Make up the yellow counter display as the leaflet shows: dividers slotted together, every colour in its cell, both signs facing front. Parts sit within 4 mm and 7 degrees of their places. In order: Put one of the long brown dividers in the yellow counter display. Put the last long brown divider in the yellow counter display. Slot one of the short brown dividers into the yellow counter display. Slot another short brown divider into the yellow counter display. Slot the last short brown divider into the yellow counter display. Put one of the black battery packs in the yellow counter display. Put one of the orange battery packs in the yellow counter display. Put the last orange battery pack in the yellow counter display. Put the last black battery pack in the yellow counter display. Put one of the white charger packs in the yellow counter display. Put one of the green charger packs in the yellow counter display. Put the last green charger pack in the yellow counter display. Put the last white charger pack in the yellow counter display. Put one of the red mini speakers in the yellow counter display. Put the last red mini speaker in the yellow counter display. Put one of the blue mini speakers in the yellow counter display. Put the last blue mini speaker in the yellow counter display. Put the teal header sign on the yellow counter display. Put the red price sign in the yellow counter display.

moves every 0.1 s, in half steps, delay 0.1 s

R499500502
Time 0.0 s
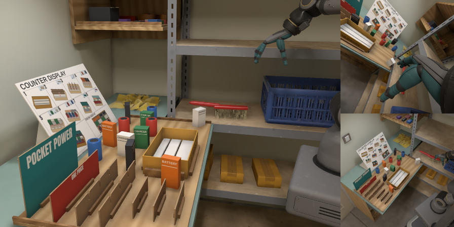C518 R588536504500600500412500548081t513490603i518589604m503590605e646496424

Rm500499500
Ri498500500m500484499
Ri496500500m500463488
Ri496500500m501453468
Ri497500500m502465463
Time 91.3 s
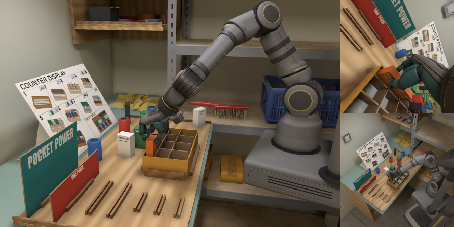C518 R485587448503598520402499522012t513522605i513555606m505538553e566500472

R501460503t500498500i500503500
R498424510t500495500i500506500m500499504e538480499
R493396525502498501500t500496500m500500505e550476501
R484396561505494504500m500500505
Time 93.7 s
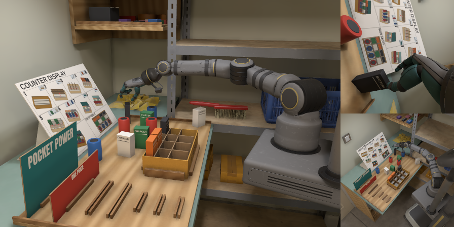C518 R452583553462586533408469477023t512515605i513564606m505537562e566547516

hold
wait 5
R500510500
R501520498
R501534498
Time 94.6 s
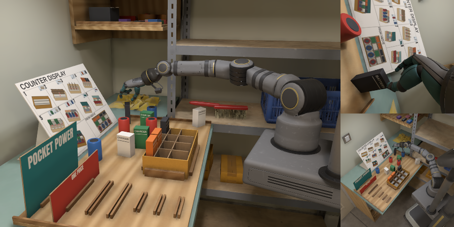C518 R452583553462586534408468477023t512515605i513564606m505537562e566548516

R501542498t500504500i500496500
R500542500t500506500i500494500
R500536500t500506500i500494500
R502522501t500505500i500493500
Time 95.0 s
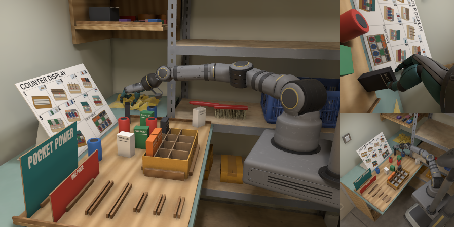C518 R452590553462586534408468477019t513517605i513561606m505537562e566550516

Rt500505500i500493500
Rt500505500i500493500
R500500500t500501499i500497499
Rt501505499i501493498
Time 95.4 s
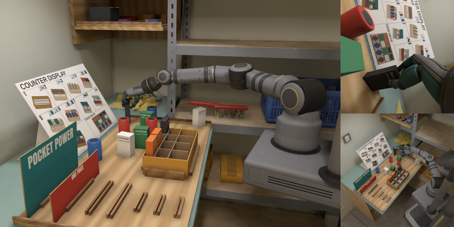C518 R452592553462586534408468477011t512522605i513555606m505537562e566552516

Rt501509497i501490496m500500497
R500490500t501512497i501488496
R500476500
R498448490m500500497e504476500
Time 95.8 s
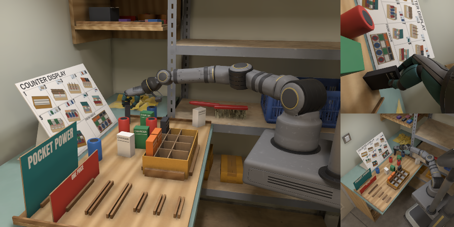C518 R452592553462586534408469477010t513522604i513553605m505537559e566551516

R493416471500502500500i501490497e506450496
R485402441500506500500m500500497
R475408403500510500500
R469428374500514500500m500500498
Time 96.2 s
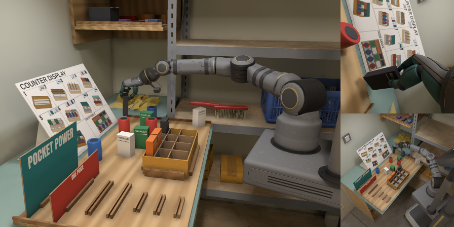C518 R450579547463586534408468479010t512522604i513552605m505537556e566545516

R468448356500516500500
R476456349500518500500m500500498e470378401
R489458348500520500500e478390394
R510456351497522501500e496400397
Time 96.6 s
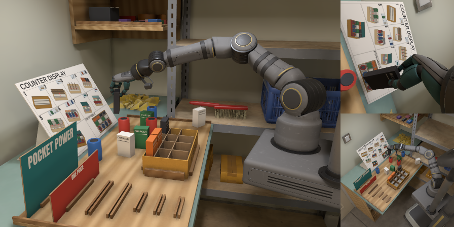C518 R446572527465586538406469485010t512522604i513552605m506537555e563524505

R534456355497522501500m500501498e514408405
R559456362497522501500e537414413
R581458372500522500500e554420419
R600460385500520500500
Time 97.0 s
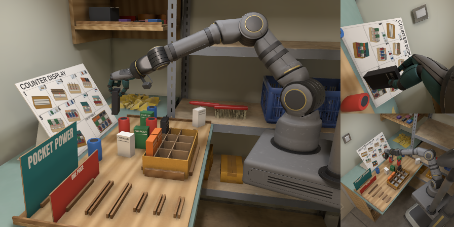C518 R451564501470586542405468498011t512522604i513552605m506538552e564508488

R613462395498520499500
R617470405498518499500
R615484414498518499500
R595504431499514497500
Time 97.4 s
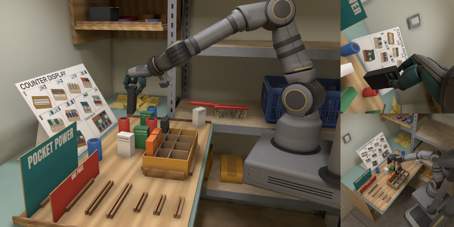C518 R469558483474586545406467508011t512522604i513552605m506538552e577496474

R562524455499510497500
R529530478
hold
R503510499
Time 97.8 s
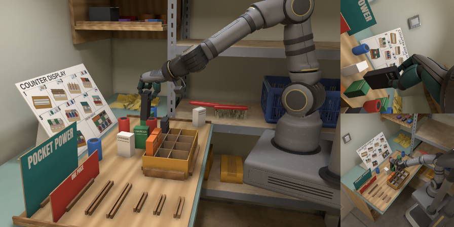C518 R480561476477586546406468513011t512522604i513552605m506538552e585492465

hold
hold
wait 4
R500500504
hold
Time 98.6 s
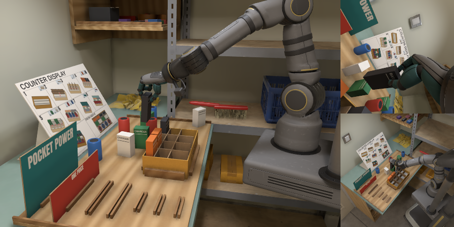C518 R480561476477586546406468513011t512522604i513552605m506538552e585492466

hold
hold
hold
B496498500
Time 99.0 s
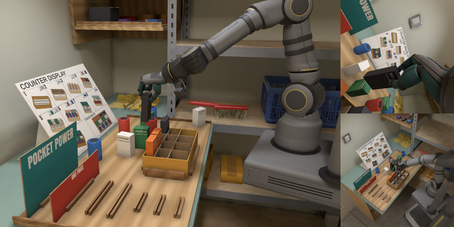C518 R480562476477586546406468513011t512522604i513552605m506538552e585492466

B486492500
B476485501
B472483501
B479487501
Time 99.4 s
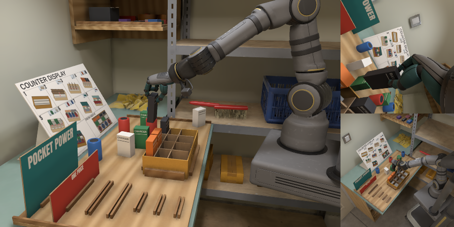C518 R487562476477586546406468513011t512522604i513552605m506538552e590492466

hold
hold
R493502501
hold
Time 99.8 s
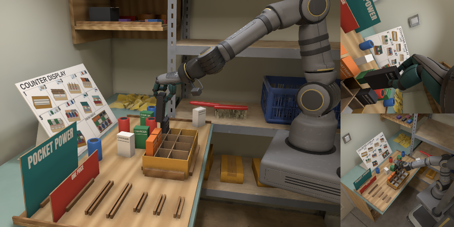C518 R491562476477586546406468513011t512522604i513552605m506538552e596492466

hold
hold
hold
R501502503
